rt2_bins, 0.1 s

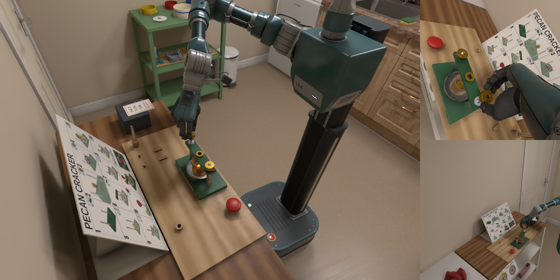R 501 -61 164, 1 0 -100, 72 70 0, 23, tips 15 28 124, 24 66 125, 7 66 125, -10 43 56, -22 42 51. Base. Camera 728 528 746, -32 -64 -70, -90 44 2

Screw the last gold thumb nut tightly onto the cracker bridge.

0 128 127 127 128 128 128 233 128 128 128 128 128 128 128 128 128 128 128 128 128 128 128 128 128 128
